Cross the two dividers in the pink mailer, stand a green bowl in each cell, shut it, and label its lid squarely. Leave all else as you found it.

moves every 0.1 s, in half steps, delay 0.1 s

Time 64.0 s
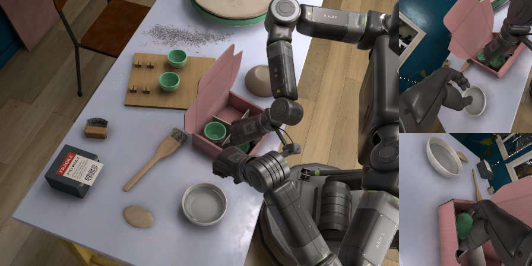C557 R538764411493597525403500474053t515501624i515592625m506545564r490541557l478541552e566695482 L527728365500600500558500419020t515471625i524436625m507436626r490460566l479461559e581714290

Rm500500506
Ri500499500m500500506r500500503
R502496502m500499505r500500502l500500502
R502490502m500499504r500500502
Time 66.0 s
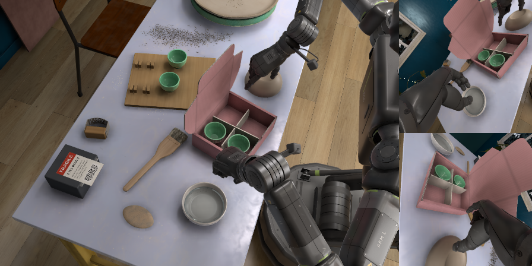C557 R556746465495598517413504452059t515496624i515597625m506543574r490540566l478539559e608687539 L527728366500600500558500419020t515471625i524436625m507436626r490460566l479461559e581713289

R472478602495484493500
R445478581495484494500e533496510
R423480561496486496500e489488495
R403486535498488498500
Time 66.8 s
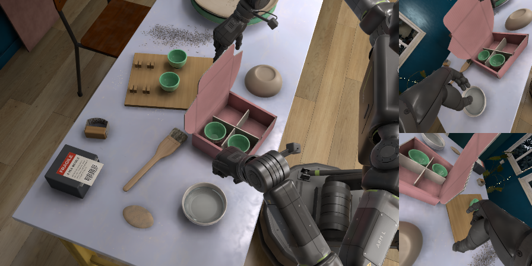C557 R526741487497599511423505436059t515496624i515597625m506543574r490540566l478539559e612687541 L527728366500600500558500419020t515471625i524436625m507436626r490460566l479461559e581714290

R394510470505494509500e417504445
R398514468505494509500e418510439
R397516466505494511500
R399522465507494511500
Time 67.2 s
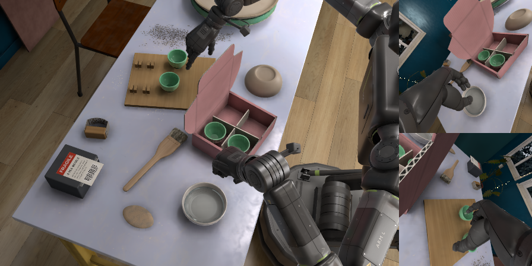C557 R503743481492599513426503433059t515496624i515597625m506543574r490540566l478539559e594688530 L527728366500600500558500419020t515471625i524436625m507436626r490460566l479461559e581714290

R403524465508494513500
R422528471505496511500
R443532478505496509500
R468528488
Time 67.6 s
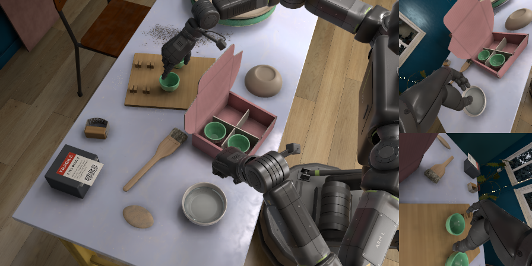C557 R482750474483597517429500430059t515496624i515597625m506543574r490540566l478539559e578696513 L527728365500600500558500419020t515471625i524436625m507436626r490460566l479461559e581714289

R489520495
R500508500
R502502500500500502500
hold
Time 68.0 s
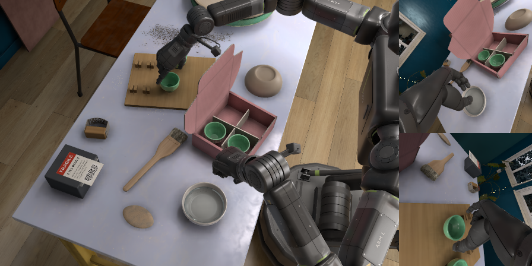C557 R480753474482597518429500429059t515496624i515597625m506543574r490540566l478539559e577697511 L527728366500600500558500419020t515471625i524436625m507436626r490460566l479461559e581714289

hold
hold
hold
R504502502
R502508502
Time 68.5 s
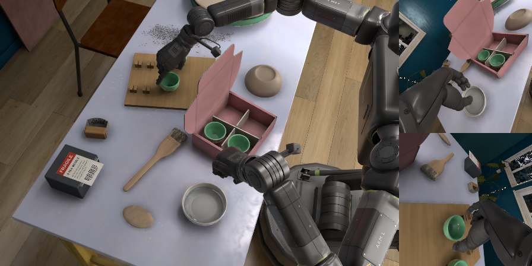C557 R480753474482597518429500429059t515496624i515597625m506543574r490540566l478539559e577698511 L527728365500600500558500419020t515471625i524436625m507436626r490460566l479461559e581714289

R502516504e498504496
R500522504
R500526502
R502528502t500504500i500496500
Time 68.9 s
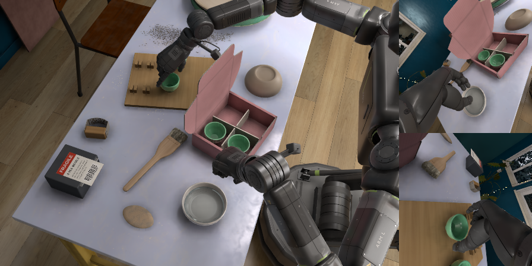C557 R480757474482597518429500429059t515496624i515597625m506543574r490540566l478539559e577699510 L527728366500600500558500419020t515471625i524436625m507436626r490460566l479461559e581714289

R502520502t500509500i500491500
R502514502t500513500i500487500
Rt499512500i500489500
Rt500504500i501496500
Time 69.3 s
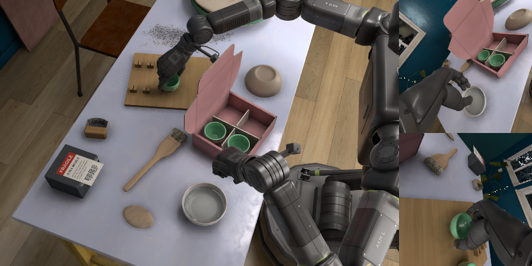C557 R480762474482597518429500429046t515505624i515588625m506543574r490540566l478539559e577702510 L527728366500600500558500419020t515471625i524436625m507436626r490460566l479461559e581714289

Rt501508501i501491501m500500497r500500498l501500498
Rt501513500i501486500r500500497
Rt501514500m500500497l501500497
Rt501515499i501485499m500500497r500500497
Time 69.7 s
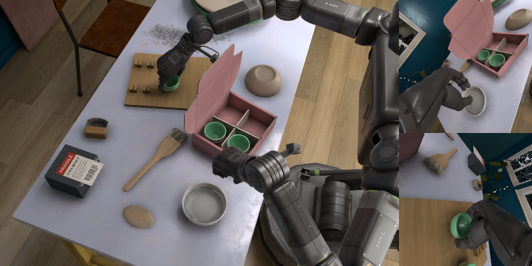C557 R480762474482597518429500429044t515506625i515586626m506543572r490540563l479539557e577702510 L527728366500600500558500419020t515471625i524436625m507436626r490460566l479461559e581714289

Rt500515499m500500497r500500497l500500498
Rm500500497l500500498
Rm500500497r500500497l500501498
hold
Rm500500497r500501497l500501498
R502490502
R502480502m500500497l500501498
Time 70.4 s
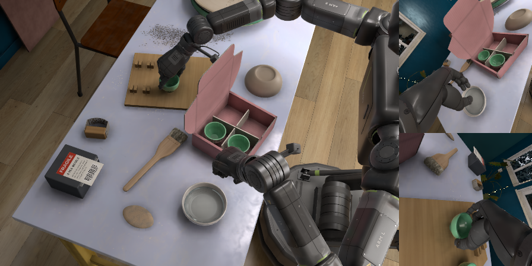C557 R480762474482597518429500429044t515506624i515586625m506543566r491540559l479540553e577702510 L527728366500600500558500419020t515471625i524436625m507436626r490460566l479461559e581714289

R504458504m500501498r499501498
R513442509
R531436523e522460534
R549444537500502498500e540458552
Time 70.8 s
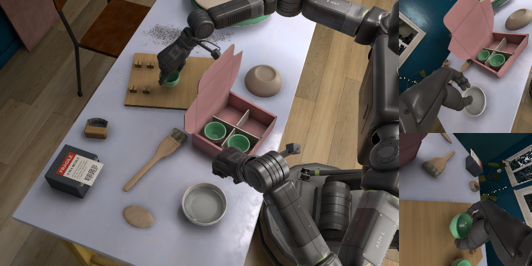C557 R481755475482597518429500430044t515506624i515586625m506544563r490542556l478541552e578698512 L527728365500600500558500419020t515471625i524436625m507436626r490460566l479461559e581714289

R570458550498504498500
R587472554498504496500
R595474553498504496500t501515499i500486499m500501499r500501499
R600476545498504498500
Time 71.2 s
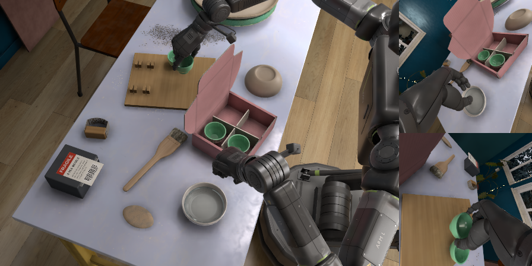C557 R497745485483597518427500431044t515506624i515586625m506544563r490542556l478541551e593690530 L527728366500600500558500419020t515471625i524436625m507436626r490460566l479461559e581714289

R605480536500504498500e586480561
R608482528500504496500
R609484516500506496500
R609488503500506496500
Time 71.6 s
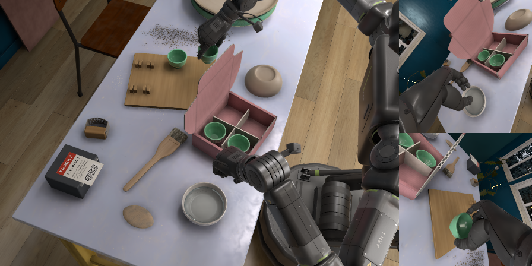C557 R516742492485597518426500433045t516506624i514586625m506545562r490542556l478541551e608687539 L527728366500600500558500419020t515471625i524436625m507436626r490460566l479461559e581713289

R609490487500506498500
R606492474502508498500e565494523
R598496456502510498500
R587498438502512500500
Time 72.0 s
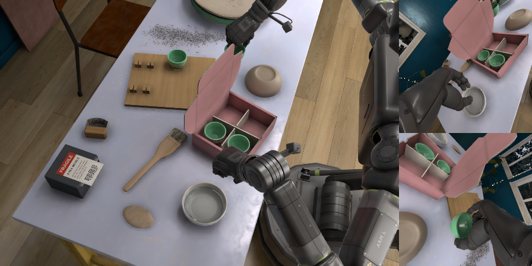C557 R539740490487597519422501437045t516506624i514586625m506545562r490542556l478541551e624687546 L527728366500600500558500419020t515471625i524436625m507436626r490460566l479461559e581713290

R565502420502514500500
R544504408502516500500
R513506400500518500500e396476454
R486506397500520502500e373472432
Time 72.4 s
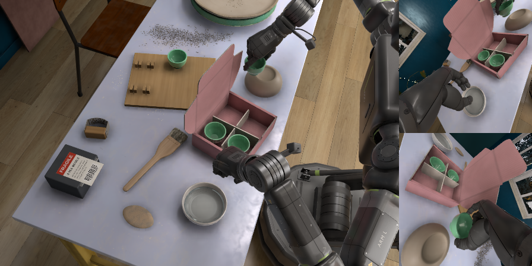C557 R553741474488597521416502445045t516506624i514586625m506545562r490542556l478541551e620686544 L527728366500600500558500419020t515471625i524436625m507436626r490460566l479461559e581713290

R460504402500522502500e370480416
R443502412500522502500e383488409
R435506423500520502500e401498411
R432506435500518502500e422500418
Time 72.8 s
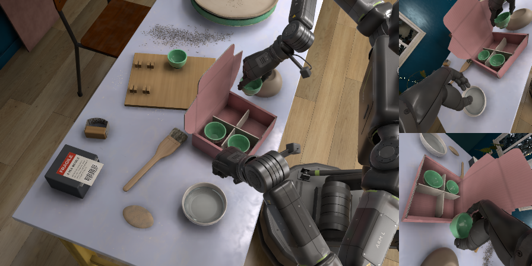C557 R546742454491597524409502459045t516506624i514586625m506545562r490542556l478541551e594682528 L527728365500600499558500419020t515471625i524436625m507436626r490460566l479461559e581714290

R444516454500514502500e444508436
R463524472498508502500e465518458
R483524490498504502500e484518482
R496518498e493512493
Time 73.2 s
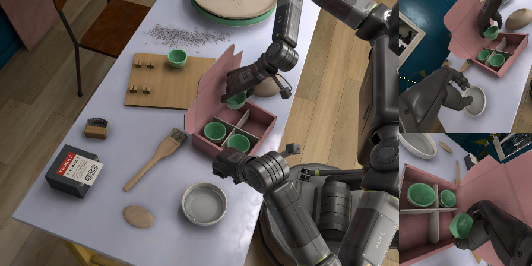C557 R533747443493597525405501469045t516506624i514586625m506545562r490542556l478541551e581684514 L527728365500600500558500419020t515471625i524436625m507436626r490460566l479461559e581714290

R502510502
hold
hold
R502502502
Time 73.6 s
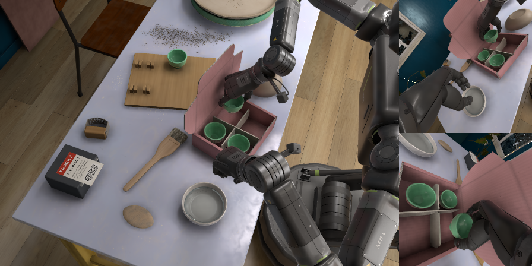C557 R533749443492597525405500469045t516506624i514586625m506545562r490542556l478541551e580685514 L527728366500600500558500419020t515471625i524436625m507436626r490460566l479461559e581714290

R504508504t499515500r500501500
R504520504500498502500
R504530504
R504540502
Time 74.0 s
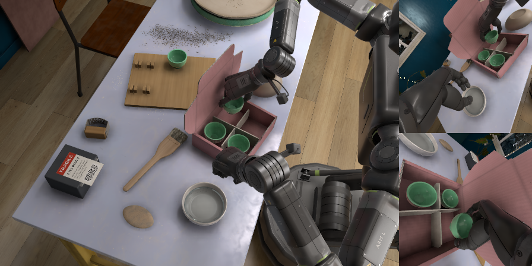C557 R533751443492597525405500469045t515506624i514586625m506545562r490543556l478541551e580686514 L527728365500600500558500419020t515471625i524436625m507436626r490460566l479461559e581714290

R504542502
R502540500
R502532500t500511500i501489500e495516494
R502524502t500504500i500496500
